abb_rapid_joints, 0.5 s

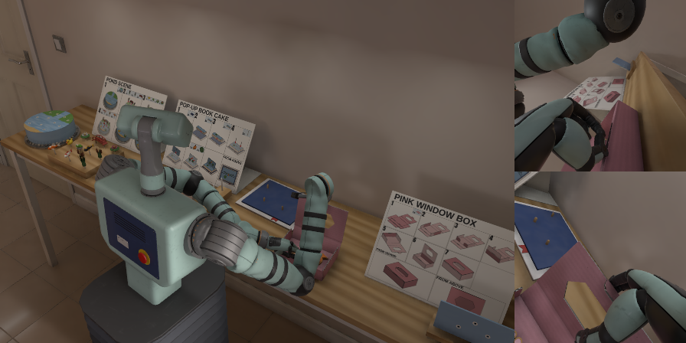R joints 37 28 2 111 81 -129 51, 510 -241 1012, -1 -1 -100, 95 32 -1, 53, tips 13 7 105, 18 73 106, 3 72 105. L joints 69 5 -88 93 2 -60 87, 368 -246 914, 49 -38 -79, -31 77 -56, 0, tips 12 -38 90, 16 -44 91, 5 -37 55. Torso joints 279. Base. Camera -601 -904 2043, 63 54 -56, 64 -76 -1
T_ROB_R: MoveAbsJ [37.0,27.6,1.6,111.5,81.1,-128.9,51.0], vmax, fine, tool0;
T_ROB_R: g_MoveTo 53.3;
T_ROB_R: Set_thumb [12.8,6.8,104.6];
T_ROB_R: Set_index [17.9,73.4,105.6];
T_ROB_R: Set_middle [3.4,72.1,105.2];
T_ROB_L: MoveAbsJ [68.8,4.8,-88.3,93.4,2.1,-59.8,87.0], vmax, fine, tool0;
T_ROB_L: g_MoveTo 0.0;
T_ROB_L: Set_thumb [11.5,-38.4,89.9];
T_ROB_L: Set_index [15.9,-43.9,91.4];
T_ROB_L: Set_middle [5.4,-36.8,54.7];
Set_torso [279.3];
Set_base [0.0,0.0,0.0];

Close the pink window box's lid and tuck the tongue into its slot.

T_ROB_R: MoveAbsJ [24.9,31.4,8.3,128.2,93.3,-130.7,50.6], vmax, fine, tool0;
T_ROB_R: g_MoveTo 52.6;
T_ROB_R: Set_thumb [12.9,6.5,104.5];
T_ROB_R: Set_index [18.0,71.1,105.7];
T_ROB_R: Set_middle [3.4,72.2,105.2];
T_ROB_L: MoveAbsJ [67.8,4.5,-88.9,91.4,-0.9,-57.9,88.2], vmax, fine, tool0;
T_ROB_L: Set_thumb [16.5,-46.9,82.4];
T_ROB_L: Set_index [18.9,-30.4,82.9];
T_ROB_L: Set_middle [5.4,-37.3,54.3];
Set_base [0.2,0.0,0.0];
